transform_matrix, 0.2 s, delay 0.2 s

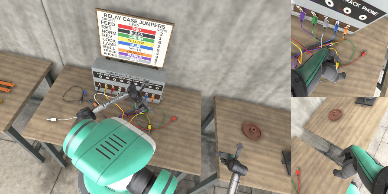R 468 -393 1018, 24 70 -68, 58 -66 -48, 28, tips 15 17 124, 15 76 125, 6 44 74, -10 40 66, -21 39 59. L 480 93 1002, 3 -83 -55, -39 -52 76, 27, tips 15 -18 125, 15 -76 126, 6 -44 74, -10 -40 66, -21 -39 59. Base. Camera -152 -153 2055, 54 25 -80, 55 -83 11
right matrix: 0.779 0.581 0.237 0.468 0.281 -0.661 0.696 -0.393 0.561 -0.475 -0.677 1.018; gripper: 0.028; thumb: 0.015 0.017 0.124; index: 0.015 0.076 0.125; middle: 0.006 0.044 0.074; ring: -0.010 0.040 0.066; little: -0.021 0.039 0.059
left matrix: 0.919 -0.393 0.025 0.480 -0.198 -0.517 -0.833 0.093 0.341 0.760 -0.553 1.002; gripper: 0.027; thumb: 0.015 -0.018 0.125; index: 0.015 -0.076 0.126; middle: 0.006 -0.044 0.074; ring: -0.010 -0.040 0.066; little: -0.021 -0.039 0.059
base: 0.000 0.000 0.000

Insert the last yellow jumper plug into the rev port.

right thumb: 0.015 0.018 0.125; index: 0.016 0.076 0.125
left matrix: 0.778 -0.611 -0.147 0.473 -0.475 -0.418 -0.774 0.089 0.411 0.672 -0.616 0.988; thumb: 0.015 -0.017 0.125; index: 0.015 -0.075 0.125; middle: 0.006 -0.043 0.074; ring: -0.010 -0.040 0.065
